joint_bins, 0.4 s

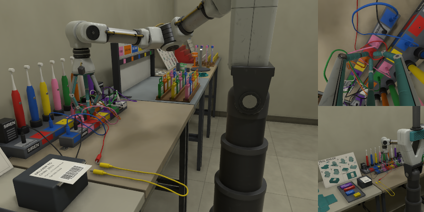R joints 57 34 -67 101 63 -97 60, 573 -143 81, 0 0 -100, 100 -1 0, 17, tips 0 -15 200, 13 7 200, -13 7 200. Torso joints 432. Base. Camera 45 644 391, 28 -91 -31, -96 -29 -1

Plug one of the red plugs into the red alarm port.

128 128 128 128 128 128 128 0 128 134 128 124 125 128 132 126 128 128 128 128 128
